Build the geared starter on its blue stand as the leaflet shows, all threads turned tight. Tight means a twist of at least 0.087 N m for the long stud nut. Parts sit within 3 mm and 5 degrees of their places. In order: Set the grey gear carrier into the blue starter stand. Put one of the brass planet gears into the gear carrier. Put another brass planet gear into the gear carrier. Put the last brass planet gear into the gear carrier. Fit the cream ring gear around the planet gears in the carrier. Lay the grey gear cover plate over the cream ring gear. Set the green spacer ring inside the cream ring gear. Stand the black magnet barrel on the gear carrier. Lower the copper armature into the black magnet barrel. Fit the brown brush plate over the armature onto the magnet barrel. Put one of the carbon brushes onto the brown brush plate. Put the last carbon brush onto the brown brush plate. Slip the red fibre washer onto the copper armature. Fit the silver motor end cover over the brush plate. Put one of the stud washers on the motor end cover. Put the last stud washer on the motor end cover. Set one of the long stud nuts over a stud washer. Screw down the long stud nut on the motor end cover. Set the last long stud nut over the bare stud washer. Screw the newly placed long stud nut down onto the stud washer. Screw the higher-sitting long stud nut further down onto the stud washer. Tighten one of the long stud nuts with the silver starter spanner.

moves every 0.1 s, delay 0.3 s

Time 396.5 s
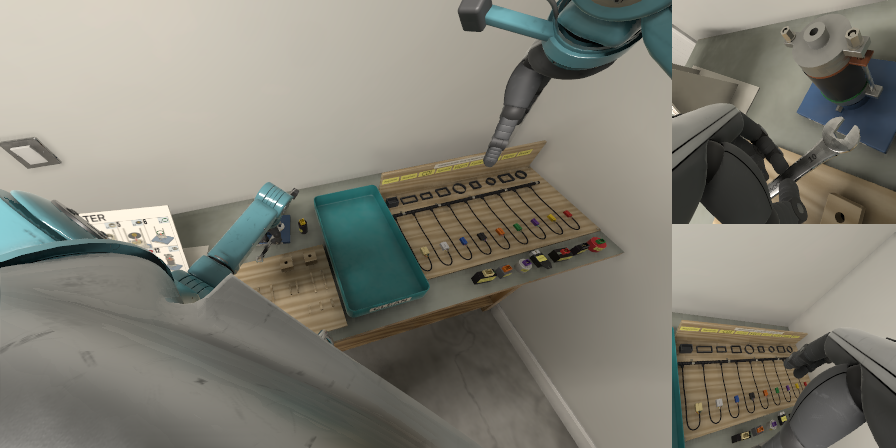C552 R557552330500600500555500584096t515488623i521606624m504606625e594535266 L451666361522597489595476478001t518466606i519443608m506456568e436608292

L502489515499486500500
L501498510500492500500
L500506506
L499507503
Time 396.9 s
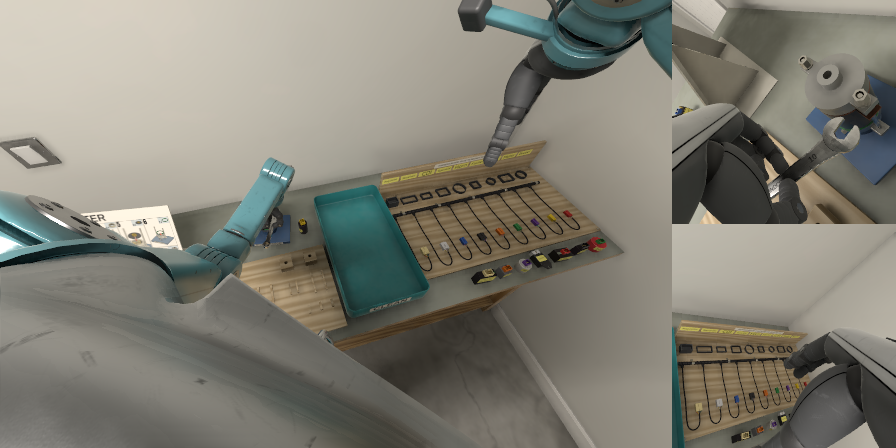C552 R557552330500600500555500584096t515488623i521606624m504606625e594535266 L452660370525597492597475505001t518466606i519443608m506456568e444605303

hold
hold
hold
hold
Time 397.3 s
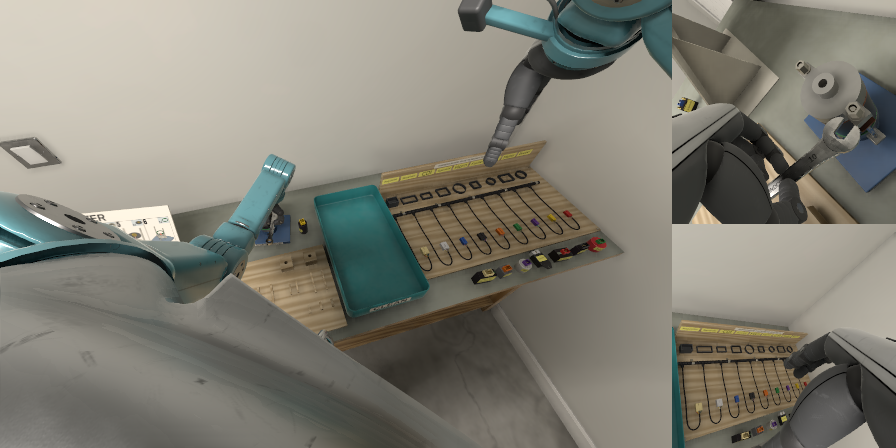C552 R557552330500600500555500584096t515488623i521606624m504606625e594535266 L452661372525597494596475509001t518466606i519443608m506456568e447603307

L499500500500500499500t501498499i500503499
L499499501500501498500
L498499501
L498499500501501498500
L498500500
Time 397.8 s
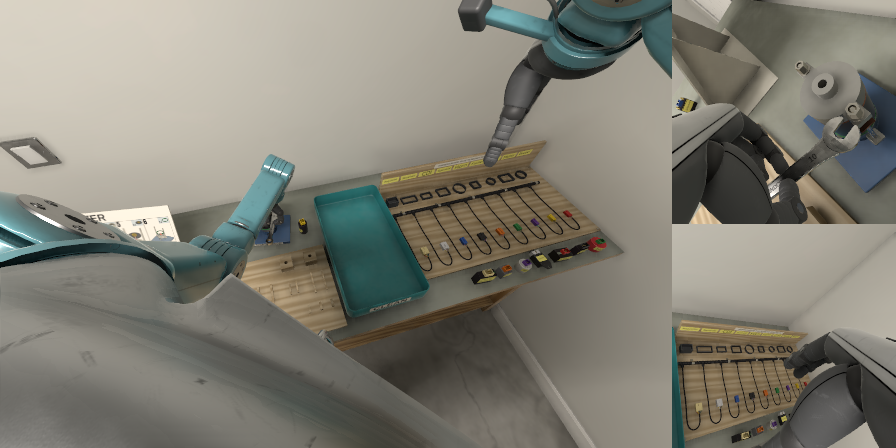C552 R557552330500600500555500584096t515488623i521606624m504606625e594535266 L452661372526596494596474509001t518466606i519443608m506456568e447603307

L498499501
L498499502500501499500
L499500503
L499500503500500500500t501496498i501504499
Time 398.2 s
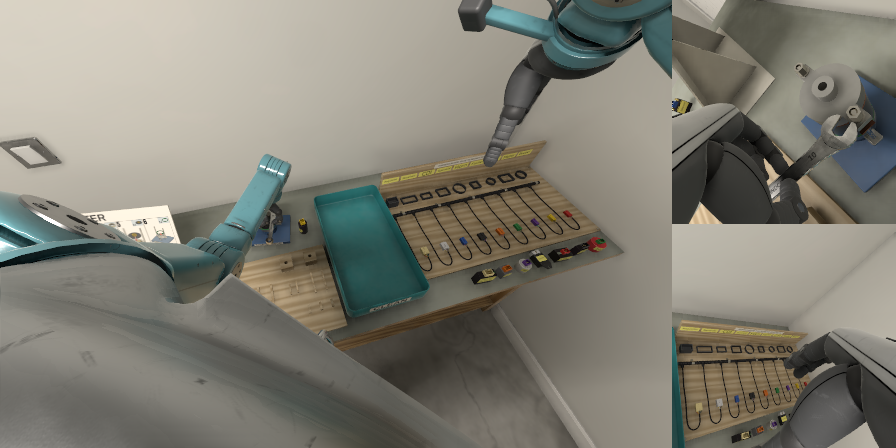C552 R557552330500600500555500584096t515488623i521606624m504606625e594535266 L452661373528596494596472507001t518466606i519443608m506457568e446603306

hold
L499500502
L499500502
L499500503
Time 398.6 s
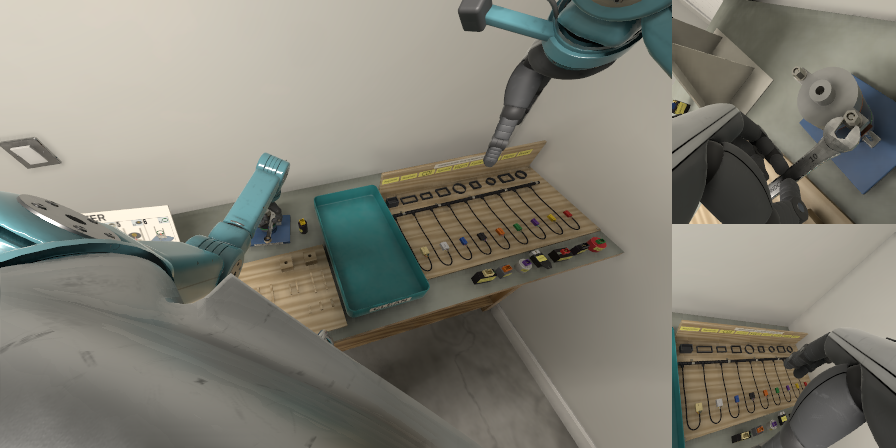C552 R557552330500600500555500584096t515488623i521606624m504606625e594535266 L451660374529596494596472507001t518466607i519444608m506457568e445603307

L499500503
L499500504
L499500505
L499500505
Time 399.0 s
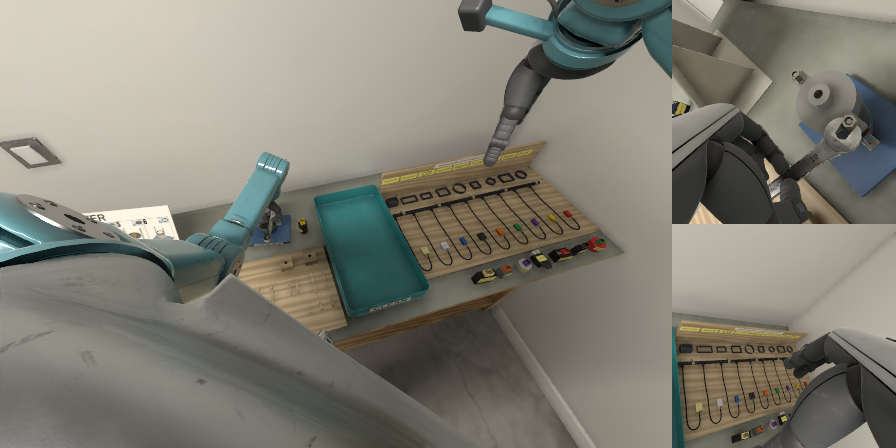C552 R557552330500600500555500584096t515488623i521606624m504606625e594535266 L451661375529596494596472507001t518466607i519444608m506457568e445602308

L499500503500501500500
L499499502
L499500501500501500500
L499500500500501500500
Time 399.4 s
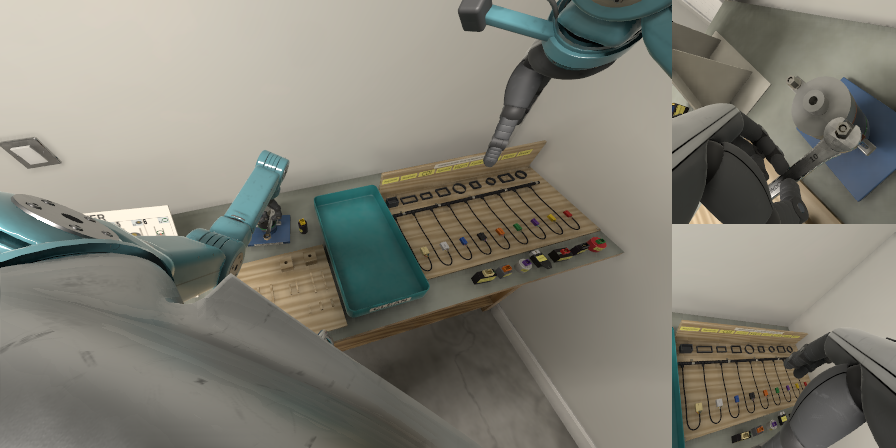C552 R557552330500600500555500584096t515488623i521606624m504606625e594535266 L450661376529596494596472507001t518466607i519444608m506457568e446601309

hold
L499500500500501500500
L499500500500502500500
hold
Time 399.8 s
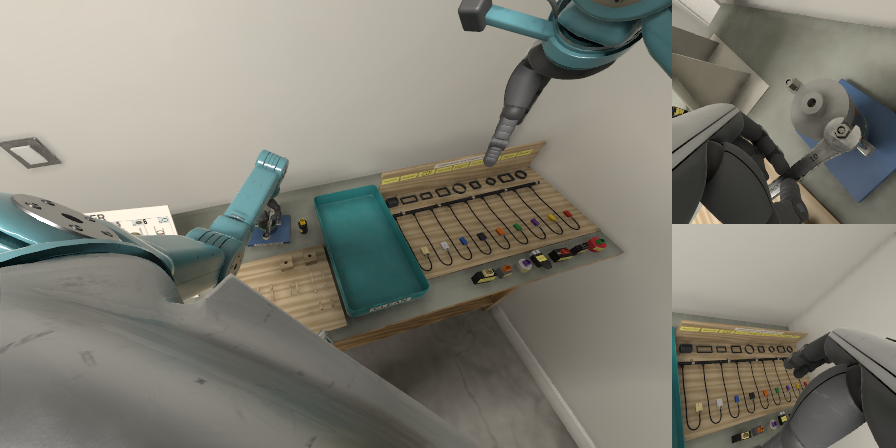C552 R557552330500600500555500584096t515488623i521606624m504606625e594535266 L450661377529596493596472505001t518466607i519444608m506457568e446601310

L499500500500501500500
L499500500500501500500
hold
L499499500500501500500
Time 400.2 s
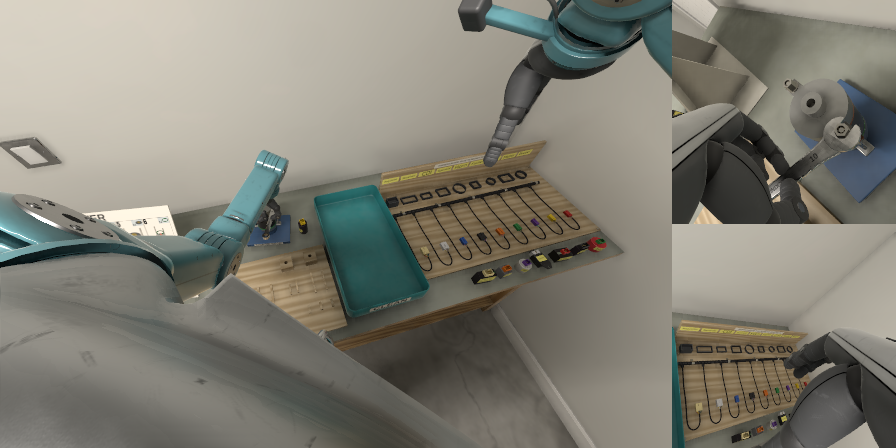C552 R557552330500600500555500584096t515488623i521606624m504606625e594535266 L450661377529596493596472503001t519466607i519444608m506457568e445601309

L499499500500501500500
L499500500500501500500
L499500500500501500500
L499500500500501500500
